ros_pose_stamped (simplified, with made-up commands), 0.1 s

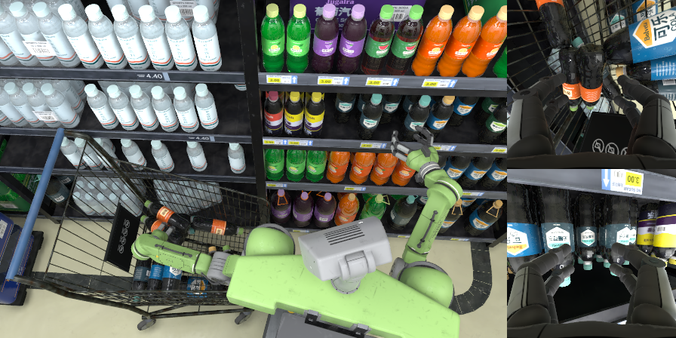R 605 -123 1188, 85 47 -25, -48 88 0, 59, tips 19 -37 146, 18 38 147, -18 37 147, -18 -37 146. L 199 698 692, 43 8 -90, -89 22 -40, 75, tips 18 46 147, 18 -45 147, -18 -46 147, -18 46 147. Base. Camera -250 86 2432, 43 17 -88, 27 -96 -5
right_pose: {position: {x: 0.6048, y: -0.1226, z: 1.1877}, orientation: {x: -0.196, y: 0.767, z: 0.153, w: 0.592}}
right_gripper: {position: 0.0589}
right_thumb: {thumb_x: 0.0185, thumb_y: -0.0371, thumb_z: 0.1464}
right_index: {index_x: 0.0184, index_y: 0.0378, index_z: 0.1465}
right_middle: {middle_x: -0.0184, middle_y: 0.0373, middle_z: 0.1466}
right_ring: {ring_x: -0.0184, ring_y: -0.0370, ring_z: 0.1462}
left_pose: {position: {x: 0.1992, y: 0.6979, z: 0.6923}, orientation: {x: -0.615, y: 0.756, z: -0.106, w: 0.198}}
left_gripper: {position: 0.0752}
left_thumb: {thumb_x: 0.0182, thumb_y: 0.0458, thumb_z: 0.1470}
left_index: {index_x: 0.0184, index_y: -0.0455, index_z: 0.1467}
left_middle: {middle_x: -0.0184, middle_y: -0.0457, middle_z: 0.1467}
left_ring: {ring_x: -0.0184, ring_y: 0.0458, ring_z: 0.1465}
base: {forward: 0.0000, left: 0.0000, turn_left: 0.000}

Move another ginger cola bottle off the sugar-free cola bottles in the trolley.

right_pose: {position: {x: 0.6049, y: -0.1224, z: 1.1876}, orientation: {x: -0.196, y: 0.767, z: 0.153, w: 0.592}}
right_gripper: {position: 0.0588}
right_thumb: {thumb_x: 0.0184, thumb_y: -0.0378, thumb_z: 0.1470}
right_index: {index_x: 0.0184, index_y: 0.0380, index_z: 0.1464}
right_middle: {middle_x: -0.0184, middle_y: 0.0380, middle_z: 0.1466}
right_ring: {ring_x: -0.0184, ring_y: -0.0375, ring_z: 0.1460}
left_pose: {position: {x: 0.2119, y: 0.6999, z: 0.6672}, orientation: {x: -0.615, y: 0.756, z: -0.106, w: 0.198}}
left_gripper: {position: 0.0755}
left_index: {index_x: 0.0184, index_y: -0.0458, index_z: 0.1467}
left_middle: {middle_x: -0.0184, middle_y: -0.0460, middle_z: 0.1467}
left_ring: {ring_x: -0.0184, ring_y: 0.0463, ring_z: 0.1470}
